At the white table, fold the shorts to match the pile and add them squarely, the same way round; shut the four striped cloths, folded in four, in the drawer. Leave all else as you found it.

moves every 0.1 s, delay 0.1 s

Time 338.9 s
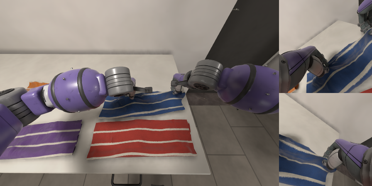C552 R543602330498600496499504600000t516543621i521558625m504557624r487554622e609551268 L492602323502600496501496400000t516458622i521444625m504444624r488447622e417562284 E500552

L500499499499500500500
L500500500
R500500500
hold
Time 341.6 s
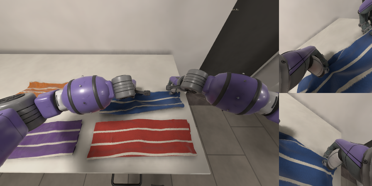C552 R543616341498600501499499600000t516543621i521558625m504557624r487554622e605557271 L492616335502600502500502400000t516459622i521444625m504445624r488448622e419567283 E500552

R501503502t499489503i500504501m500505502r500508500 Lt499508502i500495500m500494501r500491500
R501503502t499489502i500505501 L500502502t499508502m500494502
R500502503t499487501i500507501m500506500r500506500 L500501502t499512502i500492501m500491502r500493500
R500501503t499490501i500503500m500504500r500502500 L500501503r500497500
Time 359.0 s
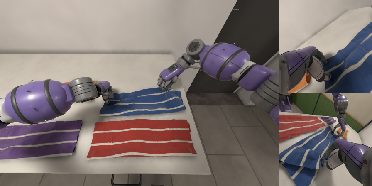C552 R535609342498600497403498475000t516543622i521558625m504557624r488554622e588552288 L460616332502600502500502400036t515479624i521427625m504428625r488427622e394558267 E500552

R499487489500503500500 Lt501493499i500505499m500503499r500506500
R499488489500503499500 Lt501490498i500506499m500504499r500506500
R498488490500503499500 Lt500494499i500504499
R498488489500503499500 Lt500499500i500501500m500501500r500503500
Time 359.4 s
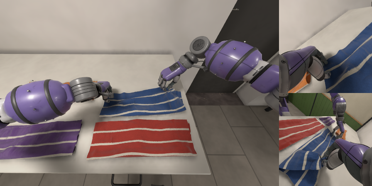C552 R535604338500600498402499480000t516543622i521558625m504557624r488554622e594550284 L460616332502600502500502400025t516472623i521433624m505431624r488433622e395558266 E500552

R499489488500503500500 Lt499502501
R499491487500502500500 Lt500503501
R498492486500502500500 Lr500501500
R498492486500502500500 Lm500501501r500501500
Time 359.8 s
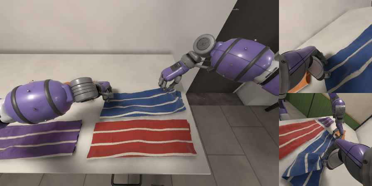C552 R534599332500600498401500484000t516543622i521558625m504557624r488554622e599548281 L460616332502600502500502400025t515473624i521433625m505432624r488436622e394558266 E500552

R498494489
R499496492499501500500 Lr500501500
Li500500501
Lr500501500
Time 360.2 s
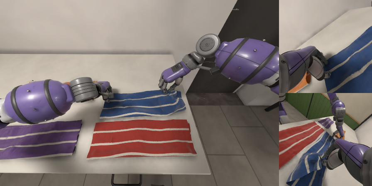C552 R534597328500600498401500486000t516543622i521558625m504557624r488554622e602547278 L460616332502600502500502400025t516473624i521433625m505432625r488437622e395558266 E500552

R499500500
Lm500501500r500501500
hold
hold
R501503501
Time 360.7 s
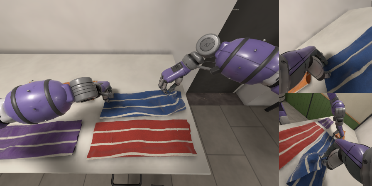C552 R534597328500600498401500486000t516543622i521558625m504557624r488554622e602547278 L460616332502600502500502400025t516473624i521433625m505433625r488438622e395558267 E500552

R501507503500499500500e498500502
R501512506500497501500e495502504
R502514508500497501500
R502516508500497501500
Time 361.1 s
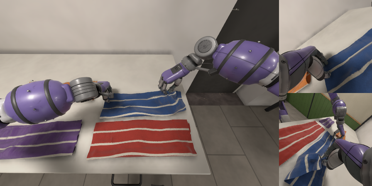C552 R534600330499600498401499483000t516543622i521558625m504557624r488554622e601547279 L460616332502600502500502400025t516473624i521433625m505433625r488438622e395558267 E500552

R501516508500497501500
R501516507500497500500
R502517506501498500500
R502517505501498500500
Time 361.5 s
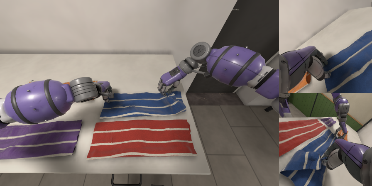C552 R535607333499600498402498479000t516543622i521558625m504557624r488554622e597551281 L460616332502600502500502400025t516473624i521433625m505433625r488438622e395558266 E500552

R502517504500498501500
R502516503500498501500
R502514503
R501509502t500508497
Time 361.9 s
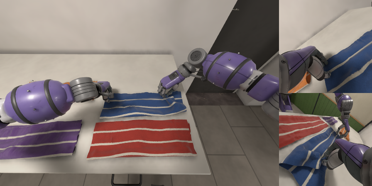C552 R536614335497600498403497476000t516543622i521558625m504557624r488554622e594554282 L460616332502600502500502400025t516473624i521433625m505433625r488438622e395558266 E500552

R501503501t500507498i500493498
R502501501t500503499i500495499m500499500r500502500
Rt499495501i500500499m500502501r499506500
R502501500t499488502i500505500m500506501r500509500
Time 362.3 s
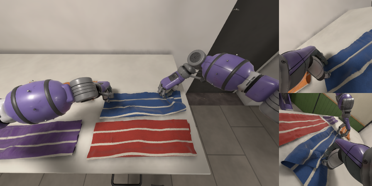C552 R536616335497600498403497476000t516543622i521558625m504557624r488555622e594555282 L460616332502600502500502400025t516473624i521433625m505433625r488438622e395558267 E500552

R503501500t499490502i500504501m499504501r500506500
R504500501t499486502i500508501m499509501r500508500
R504501501t500490501i500503500m500505501r500503500
R504501501t500485501i500507500m500510501r500507500
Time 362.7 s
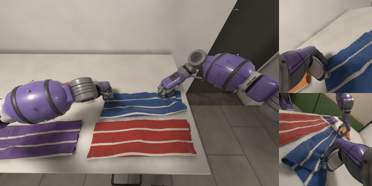C552 R537616335497600498403497476017t515532624i521564625m504564625r488565622e594555282 L460616332502600502500502400025t516473624i521433625m505433625r488438622e395558267 E500552

R504501501t500490500i500502500m500505500r500501500
R504501501t500486500i500506500m500510500r500506500
R504502501t500490500i500503500m500506500r500503500
R504501501t500487500i500507500m500510500r500507500
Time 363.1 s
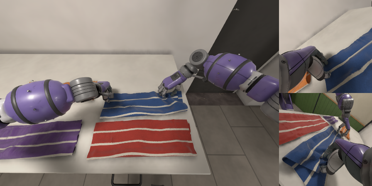C552 R539616336498600498403497476036t515520624i521569625m504573625r488570622e594555282 L460616332502600502500502400025t516473624i521433625m505433625r488438622e395558267 E500552

R504501501
R504501501t500488500i500506500m500509499r500507500
R503501501i500505500m500507499r500505500
R503501501t500492500i500505500r500506500
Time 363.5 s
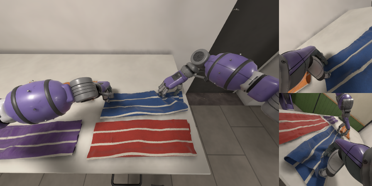C552 R540616336498600498403497476054t515510624i521576625m504582625r488577622e594555282 L460616332502600502500502400025t516473624i521433625m505433625r488438622e395558267 E500552

R504501501t501493500i500505500m500501501r500505500
Rm500499501
R502501500t500499500i500499500m500501501r500499500
Rt500510500i500494500m500499500r500495500
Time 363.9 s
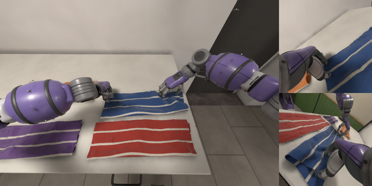C552 R541616337498600498403497476062t515506624i521582625m504584625r488582622e595555282 L460616332502600502500502400025t516473624i521433625m505433625r488438622e395558267 E500552

Rt501518499i500491499m500497499
Rt501521498i500490498m500495499
Rt501514499i500493499m500495500r500496500
R499501500t500505500m500495500r500494500
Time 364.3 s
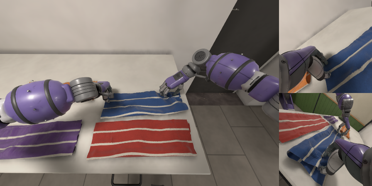C552 R542616336498600498403498476037t516524623i521571624m504581624r488577622e595555282 L460616332502600502500502400025t516474624i521433625m505433625r488438622e395558267 E500552

Rt500499501i500498501r500493500
Rm500497501r500494500
Rm500497500r500496500
Rt499498500i500499500m500497500r500497500
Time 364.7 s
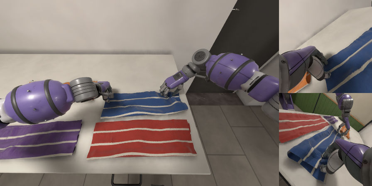C552 R541616337498600498403497476032t516525623i521568625m504577625r488569622e595555282 L460616332502600502500502400025t516474624i521433625m505433625r488438622e395558267 E500552

R501494500r500498500 L500494500
R501486500e504490501 L500486500
R502479499500502501500t500497501i500502501m500501501r500502500 L503481500500504500500t499501501i500499500m499499500r500498500
R504479496500505501500i500504501m500500501r500504500 L508481499500508500500r500496500
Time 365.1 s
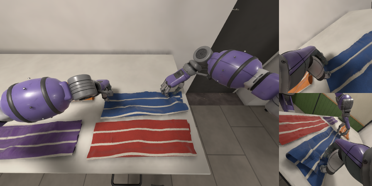C552 R542612336498600498403497476033t515523623i521568625m504574625r488567622e596553282 L460612332502600502500502400026t516474624i521433626m504433625r488438622e394557267 E500552

R506483494500509502500t500492501i500510500m500505500r500512500 L513484498501512500500t499507500i500493500m500493500r500489500
R508488492500511503500t500498501i500504500m500498500r500505500 L517490497501516500500t500501500i500499500m500499500r500495500
R509492490500512503500t500494500i500506500m500503500r500507500 L518493497500518500500t500505500i500495500m500495500r500492500
R509492491500513503500t500499500i500501500m500499500r500501500 L518494497500518499500t500501500i500499500m500499500r500498500
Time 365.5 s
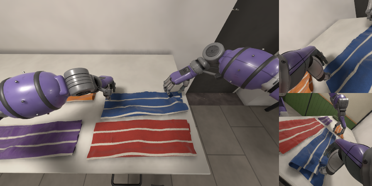C552 R544605334494600499401494490042t515518625i521575626m504576626r488576622e603550277 L466606331502600503480503402033t515478625i521429626m504430625r488430622e394555268 E500552

R508492491500513503500t500496500i500505500m500505500r500505500 L518494497500518499500t500506500i500493500m500493500r500493500
R508492490500513503500t500500499i500501500m500501500r500500499 L518494497500518500500t500501500i500499500m500499500r500499500
R508492490500513503500t500498500i500502500m500502500r500502500 L518494497500518500500t500505500i500495500m500495500r500495500
R509493491500512503500t500499500 L518494497500518500500t500501500i500500499m500499500r500499500e503493508
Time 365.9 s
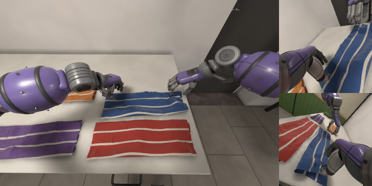C552 R548602329490600501401490510048t515515624i521579626m504579626r488579621e611548268 L474604329503600502454503411041t515481625i521425626m504425625r488425622e395553270 E500552

R509492491500512503500r500501500 L518494497500517499500t500506500i500494500m500494500r500494500e504492509
R508492491500513503500t500501500i500499500m500499500r500499500 L518494497500517499500t500501500i500499500m500499500r500499500
R508492490500513503500t500501500r500499500 L518493497501518500500t500506500i500494500m500495500r500494500
R508492490500512503500t500501500r500499500 L518494496501518500500t500501500i500499500m500499500r500499500
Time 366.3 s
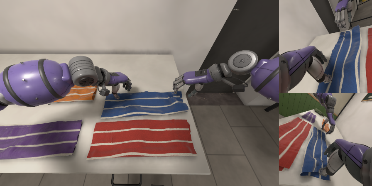C552 R551598326486599503405486528049t515515625i521579626m504579626r487579622e617545258 L482601328504600501432503427049t515485625i521421625m504421626r487420622e397550274 E500552

R508493490501512503500 L518496496500518500500t500506500i500494500m500494500r500494500
R508495488502513503500t500501500i500499500m500499500r500499500 L517498497499518500500t501506500i500494500m500494500r500494500
R508496486502514503500 L516501497500518500500
R508497484503514504500t500501500i500499500r500499500 L516504496500518500500t500503500
